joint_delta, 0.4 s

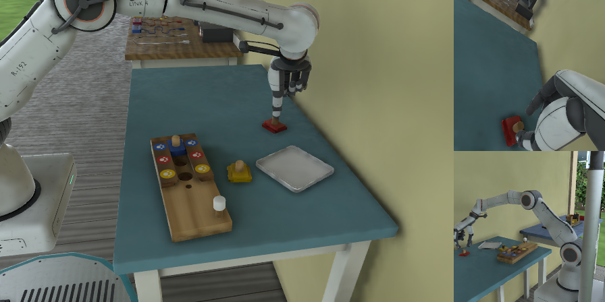R joints -3 41 63 18 77 -104, 756 177 68, 2 4 -100, 32 95 4, 20, tips 21 38 177, 22 96 178, 9 62 105, -14 57 93, -30 56 84. Torso joints 373. Base. Camera 445 -684 489, 16 83 -54, 98 -18 3

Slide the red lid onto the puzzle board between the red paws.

R500509515515478491484t501512498i501489499m500500498r500501499l500500498 B500500500
